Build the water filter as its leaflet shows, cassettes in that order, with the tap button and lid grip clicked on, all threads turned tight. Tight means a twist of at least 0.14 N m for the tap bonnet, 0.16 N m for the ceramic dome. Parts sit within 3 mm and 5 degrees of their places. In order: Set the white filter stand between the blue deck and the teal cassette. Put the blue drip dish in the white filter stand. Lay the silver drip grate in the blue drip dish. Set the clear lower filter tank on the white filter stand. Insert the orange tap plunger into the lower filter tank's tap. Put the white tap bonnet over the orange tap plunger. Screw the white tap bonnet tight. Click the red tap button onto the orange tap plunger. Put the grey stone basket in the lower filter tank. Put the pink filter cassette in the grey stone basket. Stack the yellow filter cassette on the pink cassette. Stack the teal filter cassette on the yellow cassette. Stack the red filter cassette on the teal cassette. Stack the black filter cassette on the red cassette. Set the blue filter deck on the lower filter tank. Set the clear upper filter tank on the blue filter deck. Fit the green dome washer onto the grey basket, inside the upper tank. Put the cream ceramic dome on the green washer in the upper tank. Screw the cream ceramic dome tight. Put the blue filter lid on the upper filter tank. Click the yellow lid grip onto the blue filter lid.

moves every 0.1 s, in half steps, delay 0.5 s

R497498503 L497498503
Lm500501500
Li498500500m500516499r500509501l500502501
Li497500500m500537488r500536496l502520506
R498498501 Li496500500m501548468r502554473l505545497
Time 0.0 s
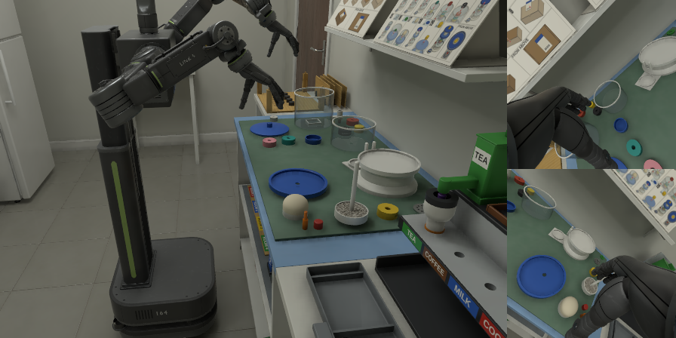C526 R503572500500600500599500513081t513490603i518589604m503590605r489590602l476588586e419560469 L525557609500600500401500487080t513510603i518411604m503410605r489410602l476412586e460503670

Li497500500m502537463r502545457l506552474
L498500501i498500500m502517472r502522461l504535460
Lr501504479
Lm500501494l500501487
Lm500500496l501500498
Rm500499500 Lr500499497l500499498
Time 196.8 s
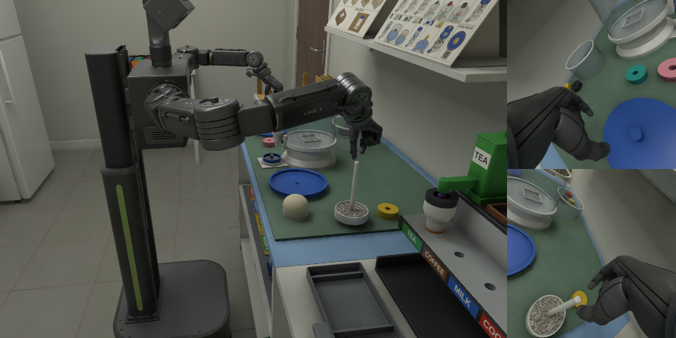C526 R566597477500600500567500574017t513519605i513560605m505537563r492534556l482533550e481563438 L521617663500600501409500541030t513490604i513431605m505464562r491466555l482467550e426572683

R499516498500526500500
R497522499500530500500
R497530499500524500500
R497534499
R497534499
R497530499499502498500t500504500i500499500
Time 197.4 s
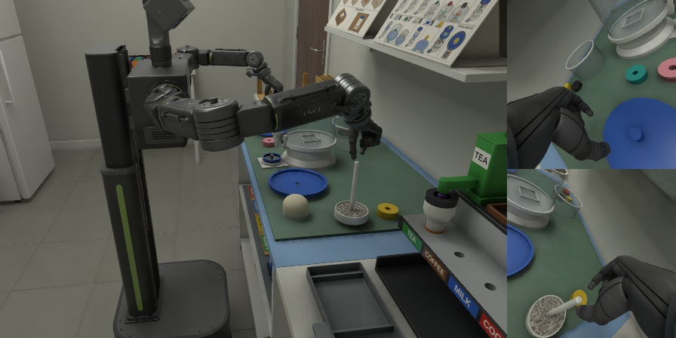C526 R566598477500600500572500569017t513519605i513560605m505537563r492534556l482533550e480564437 L521617663500600501409500541030t513490604i513431605m505464562r491466555l482467550e426572683

R497522499t500506500i500497500
R498512501
R498504501500502500500t500505500i500496500
Rt500504500i500496500
Rt500504500
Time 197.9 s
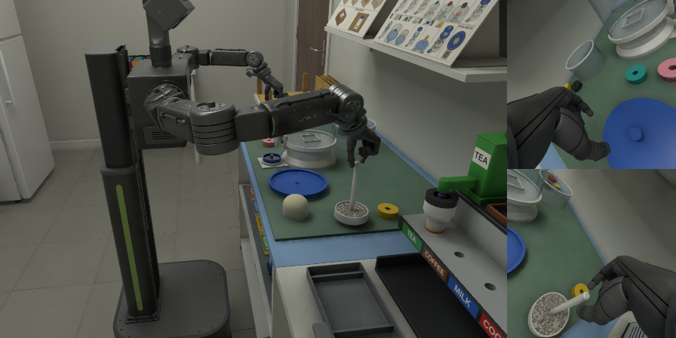C526 R566604477500600500579500561016t513520605i513560605m505537563r492534556l482533550e479566436 L521617663500600501409500541030t513490604i513431605m505464562r491466555l482467550e426572683

R497500499t500504500i500496500
Rt500504500i500496500
Rt500500499i500496500
Rt500499499i500496500
Rt500499500i500496500
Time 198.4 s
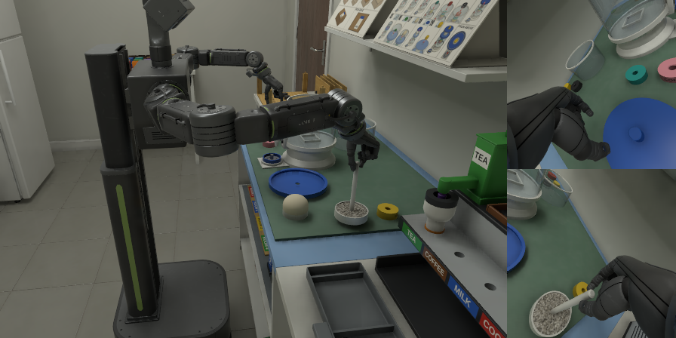C526 R566606477500600500580500560006t513527605i513555605m505537563r492534556l482533550e479566436 L521617663500600501409500541030t513490604i513431605m505464562r491466555l482467550e426572683

hold
Rt501505499i501497499m500500499r500500499l501500499
R497496499t501510497i502492497m500500497r500500498l501500498
R498486501500498500500t501513495i502489495r500500497
R497472503t501511496m500500497l500500498
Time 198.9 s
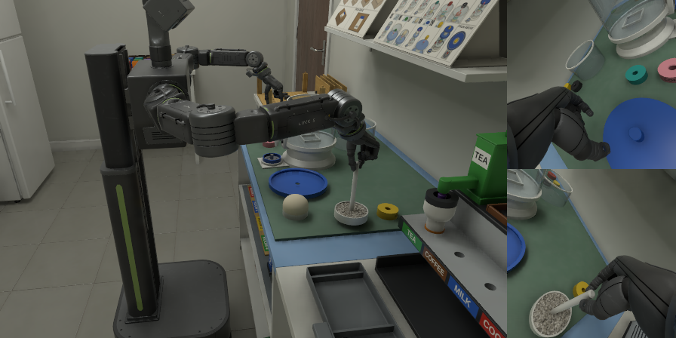C526 R566606477500600500580500560004t513527605i513550606m505537563r492534556l482533550e479566436 L521617663500600501409500541030t513490604i513431605m505464562r491466555l482467550e426572683

R495456516t501512496i502488495m500500497r500500498l500500498
R492444530i502488496r500500498
R488432550500498500500m500500497r500500498l501500498e515472514
R485426565r500500498e519464519
R483416581e522458524
R482410589502498499500m500500498r500500498l500500498e526456530
R480406596502496499500e532454536
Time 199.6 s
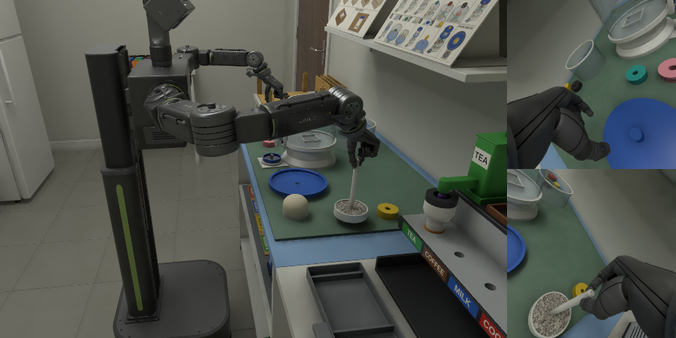C526 R565602478500600500579500561001t513529604i514549605m505537558r492534553l482533547e479565436 L521617662500600501409500541030t513490604i513431605m505464562r491466555l482467550e426572683

R479404601e534450542
R479404601m500501498r500501498l500501499e534444548
R479404601500498500500e533442553
R479404601500498500500e533440559
R479404601500496500500e533440565
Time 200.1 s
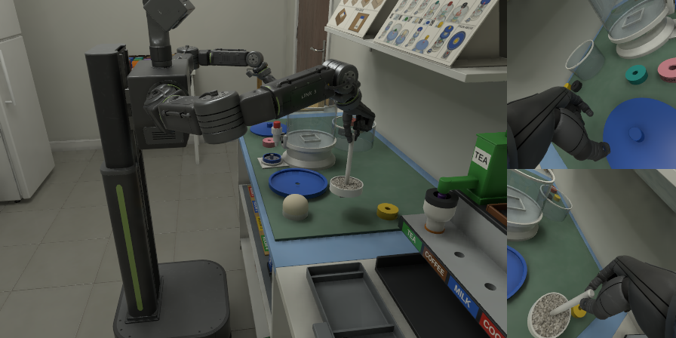C526 R563587492500600500579500562001t513529604i514549605m505537555r492533550l482533545e483557441 L521617662500600501409500541030t513490604i513431605m505464562r491466555l482467550e426572683

R477406601e530440568
R477406601r500501499l500501499e525438574
R478410603500498500500e514428579
R478412605e510426587
R477414608502496499500e501422592
